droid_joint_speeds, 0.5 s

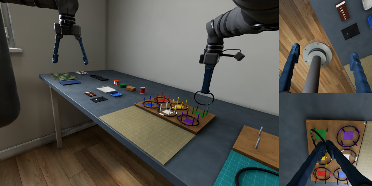R joints 86 21 -86 43 -130 106 82, 724 -248 140, 5 -1 -100, -100 5 -5, 3. L joints 106 63 -103 110 -117 107 -129, 480 338 210, 1 0 -100, 64 -77 0, 124. Camera 58 -290 301, 83 47 -31, 51 -86 8

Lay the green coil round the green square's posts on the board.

[0.00, -0.10, 0.02, -0.20, 0.00, -0.02, 0.11, 1.00, 0.00, 0.00, 0.00, 0.00, 0.00, 0.00, 0.00, 0.00]
